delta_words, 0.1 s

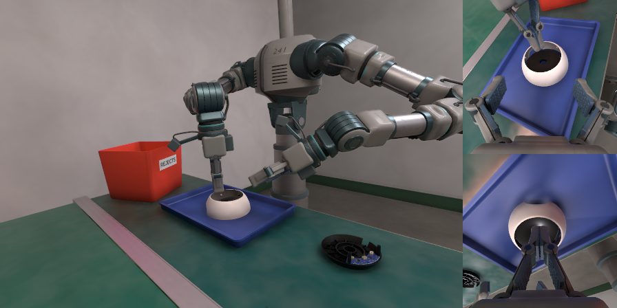R -45 197 580, 3 100 4, -16 -4 99, 0. L 53 179 553, -83 51 22, 38 23 89, 96. Camera 264, -1 19 98, 100 6 0

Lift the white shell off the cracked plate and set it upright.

R near 1 tipaway 1 ccw 12 tipleft 3 open 1 L right 18 up 18 near 7 tipnear 9 cw 4 tipleft 8 open 1
